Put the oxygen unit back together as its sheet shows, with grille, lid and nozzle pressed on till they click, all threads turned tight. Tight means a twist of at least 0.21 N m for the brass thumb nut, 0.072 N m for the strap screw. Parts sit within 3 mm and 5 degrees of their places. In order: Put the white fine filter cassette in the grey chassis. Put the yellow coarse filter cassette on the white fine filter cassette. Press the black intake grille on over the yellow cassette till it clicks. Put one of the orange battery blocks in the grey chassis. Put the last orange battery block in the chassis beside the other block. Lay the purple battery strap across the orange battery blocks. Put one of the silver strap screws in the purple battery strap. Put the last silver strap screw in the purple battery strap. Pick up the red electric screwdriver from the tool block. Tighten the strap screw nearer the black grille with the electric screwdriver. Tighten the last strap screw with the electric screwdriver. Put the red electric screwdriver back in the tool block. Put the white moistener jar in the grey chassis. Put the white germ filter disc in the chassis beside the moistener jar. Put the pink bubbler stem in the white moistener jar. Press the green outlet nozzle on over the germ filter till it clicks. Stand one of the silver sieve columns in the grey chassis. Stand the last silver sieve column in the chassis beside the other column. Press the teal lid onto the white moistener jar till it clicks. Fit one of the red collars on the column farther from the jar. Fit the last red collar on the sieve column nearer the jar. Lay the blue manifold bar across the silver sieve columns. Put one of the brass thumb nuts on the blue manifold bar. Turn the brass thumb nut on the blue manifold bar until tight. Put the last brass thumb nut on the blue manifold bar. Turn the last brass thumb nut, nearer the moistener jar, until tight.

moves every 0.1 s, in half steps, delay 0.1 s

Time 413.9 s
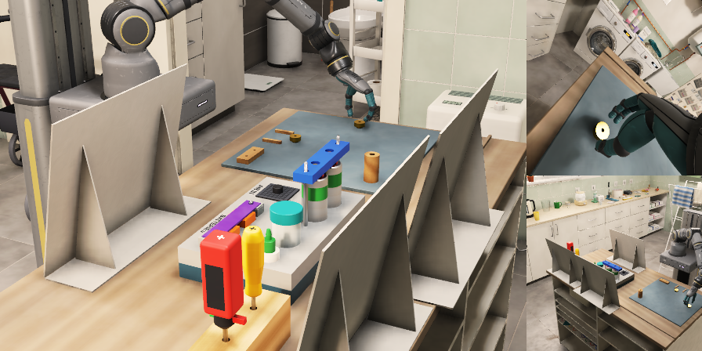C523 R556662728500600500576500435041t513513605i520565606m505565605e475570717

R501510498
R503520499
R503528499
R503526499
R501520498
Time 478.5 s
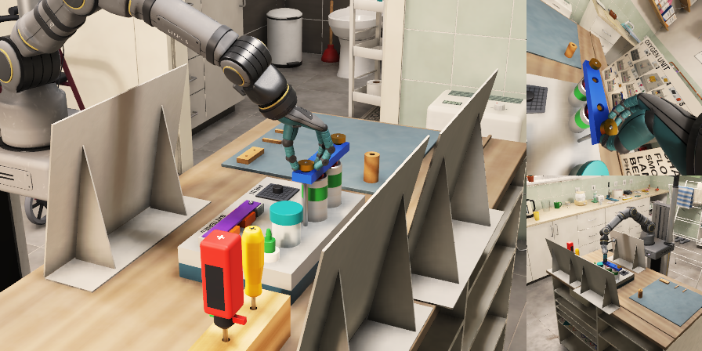C523 R518628564498600500598502521024t512523604i520561605m505558604e428556586

R497500501501642498500t503510498i500497500
R500500500499644497500t503510498i500497500m500494498
R501498498497644497500t503511497i500495499m500492498
R503494499494638498500t503511497
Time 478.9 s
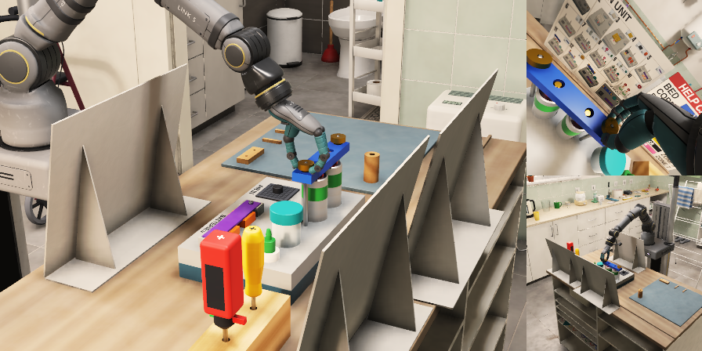C523 R517628564498600503584503446021t512525604i520560605m505558604e431549606

R504492501493608497500t502512496i499494499m499492498
R504492501493572497500t501514496i499494499m499492498
Rt502516495i499493499m499491497
hold
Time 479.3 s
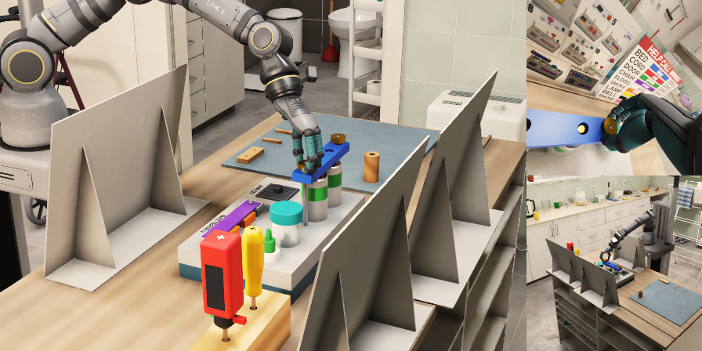C523 R518628564500600501542501409021t512525604i520559605m505557605e440558625

R501496498498506499500t503519494i499492498m500490496
hold
R501496498
hold
Rt502510497i499496499m500495498
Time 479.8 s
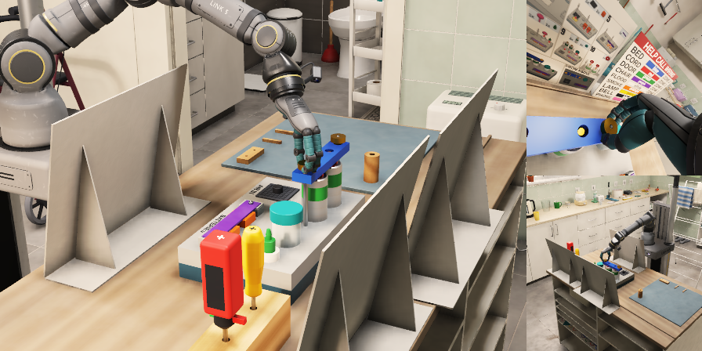C523 R518628564500600500538500407021t511524604i520558605m505557605e441560627

Rt501500500i500501500m499500500
Rt500499500m500501500
Rt500499500i500502500m500502500
Rt500499500i500502500m500502500
Rt500499500i500502500m500502500
Ri500501500m500501500
Ri500499500
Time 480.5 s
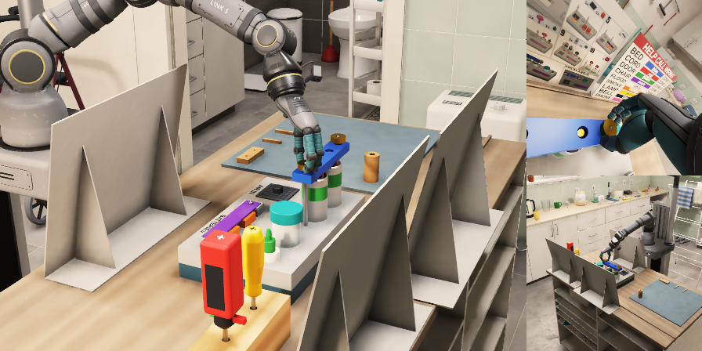C523 R518627564500600500538500407027t511521604i520561605m505560605e441560627

R499500497502476501500
R497502497502434501500
R497502497502394501500t501497500
R496500499503372499500
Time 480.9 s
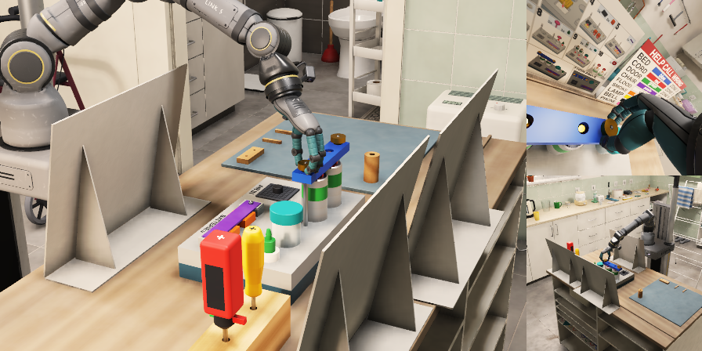C523 R518628564499600501555501417027t511521604i520560605m505560605e439557624

R500498500501364498500
R502494501499360497500e443490343
R504492501500368496500m501503502
R504492501502398494500m501503502
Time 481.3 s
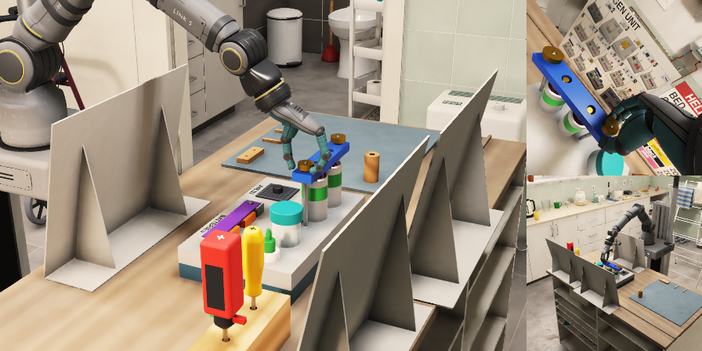C523 R517628564497600500597503476030t512518604i520562605m505559604e429549602

R503492499502434494500
Ri501495499m500501500
Rt501503500i500497500m500495499
R498500499503496499500t501504500i500496500m500494499
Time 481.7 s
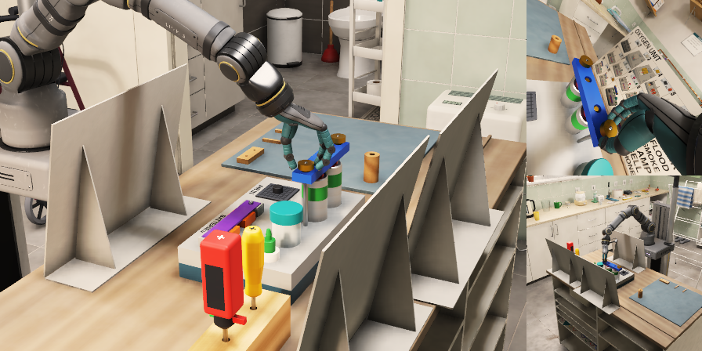C523 R518628564500600499599500513030t512518604i520560605m505561606e427553589

Rm500495500
Rt500504500i500496500m500501500
Rt500501500i499500500m500499499
Rt501513496i499494498m500492497
Rt502521493i499490497m499487496
hold
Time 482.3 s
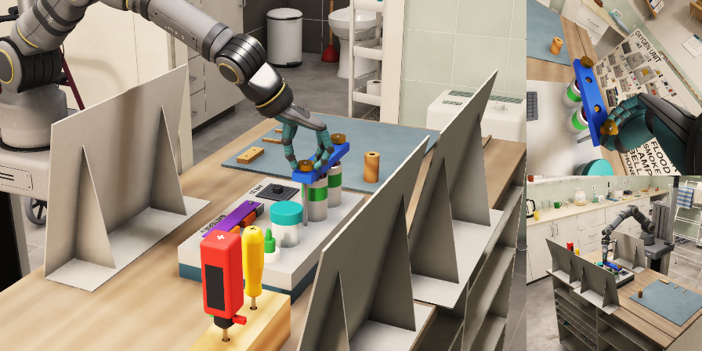C523 R518628564500600500599500514023t512523604i520557605m505558605e426553588

R500498500500510500500i499489497
R500500500500538500500t502520493m500489496
R500500500499568502500
R498500499499590502500
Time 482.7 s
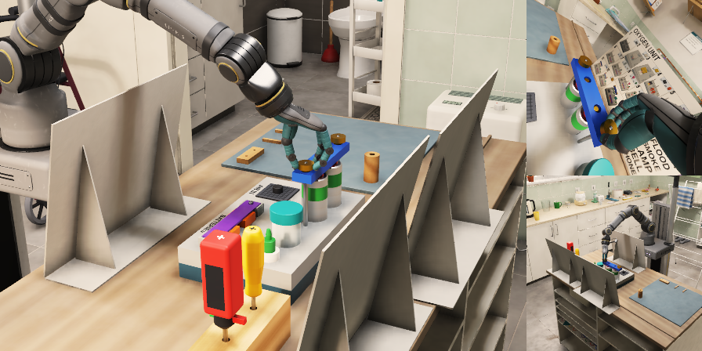C523 R518628564500600501600500508020t512523604i521556605m505556605e426552590

R498500499500598500500t503522492i498489497m500488495
R498500499498598499500t504525490i497488496m500486494
R498498499498590499500t505528488i497486495m500485493
R501498498498578499500m500484493
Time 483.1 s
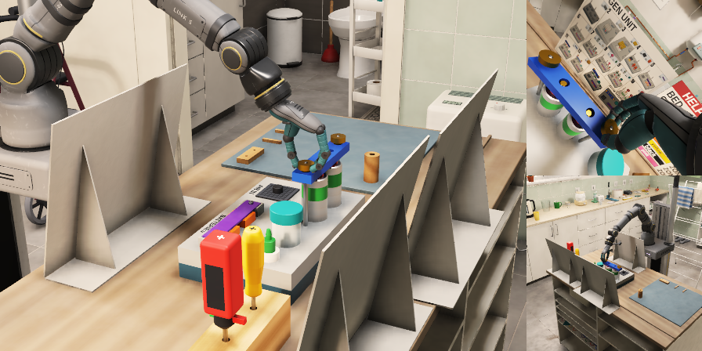C523 R518628564499600501591501458019t511524604i521556605m505557605e430549605

R501498498498560499500t506527488m499484493
R499498497498538499500
R499498497498520499500
hold
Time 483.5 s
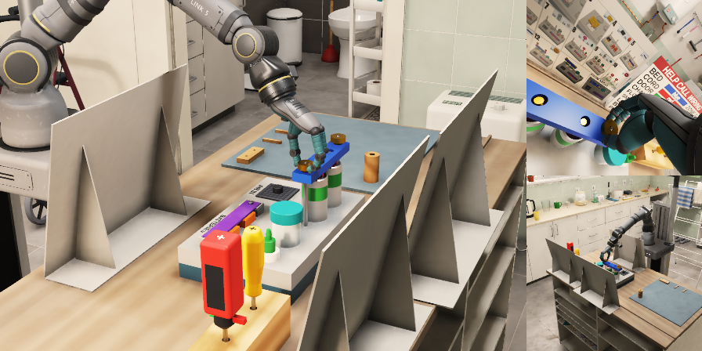C523 R518628564500600501570501428019t509525603i521555604m505557605e435552618

Rt509528488
hold
Rt508525490i497487496m500486494
Rt503512497i499494499m500493498
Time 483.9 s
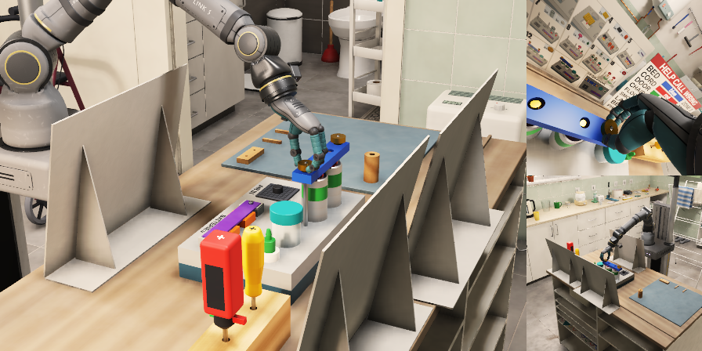C523 R518628564500600501567500426019t510524604i521555604m505556605e435553619

Rt499500500i500501500m500501500
Rt499499500
Rt500499500i500502500m500502500
Rt500499500i500502500m500502500
Rt500497500i500503500m500504500
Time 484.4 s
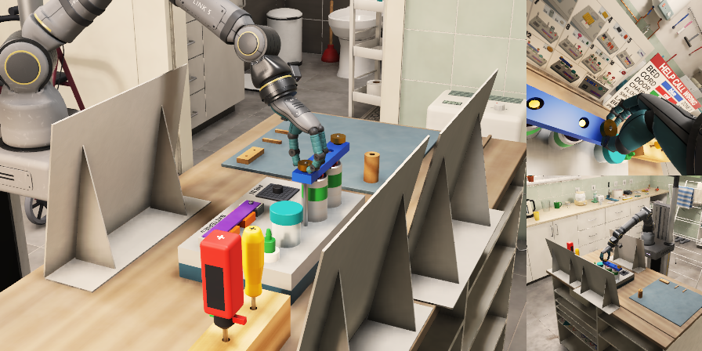C523 R518628564500600500567500426024t509522604i521558605m505559605e435553619

Rt500497499i500503500m500502500
Ri500502500
Rt502498500i499500500
Rt503498501i499500500
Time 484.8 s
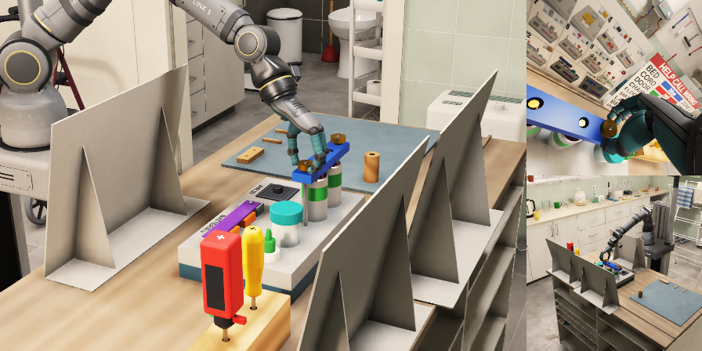C523 R518628564500600500567500426029t509519603i521561605m505561605e436553619

R498500499500478500500
R498502499502446501500m501500500
R499500497502418501500t501500500
R499498497500400500500
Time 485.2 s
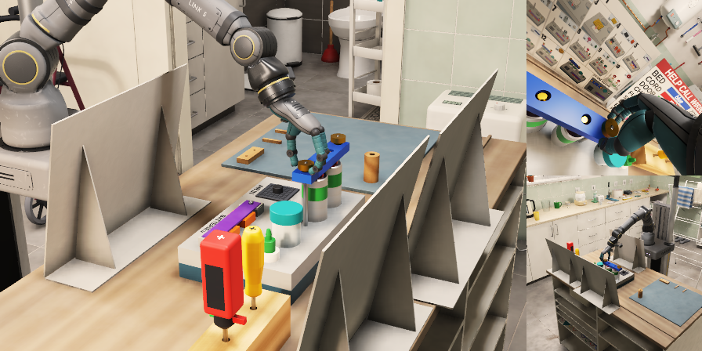C523 R518628564499600501578501438031t512517604i520560605m505561605e434551616

R501496498499392497500
R503494499500390496500m500502501e468516383
R501492498501408496500
R501492498501434496500m500502501
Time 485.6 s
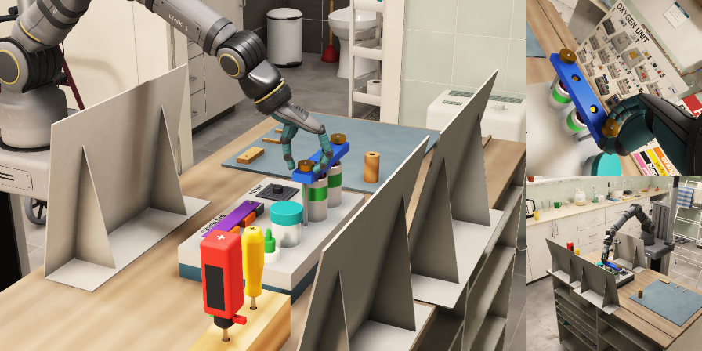C523 R518628564498600500600502491032t512517604i520563605m505561605e428550596

R500494500501462496500i500498500
Rt501501500m500498499
R500500500503492499500t501506500i500495500m500494499
Rt500509500i500496500
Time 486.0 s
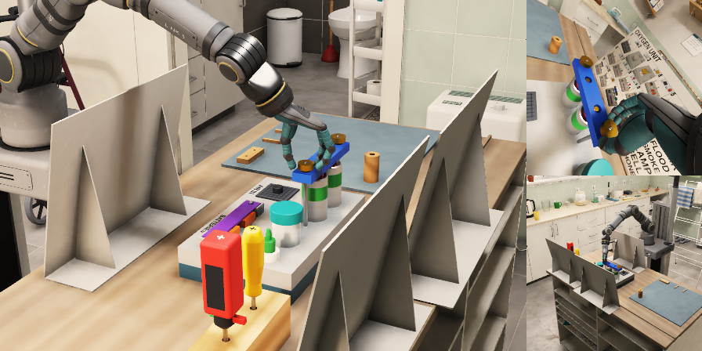C523 R518628564500600500599500513030t513518604i520560605m505561605e426552589

Rt500504500i500496500m500496500
Rt500501500i500499500m500499500
Rt501512497i499494499m500494498
Rt503524491i498488496m499489495
Rt503530487i498485495m499486494
hold
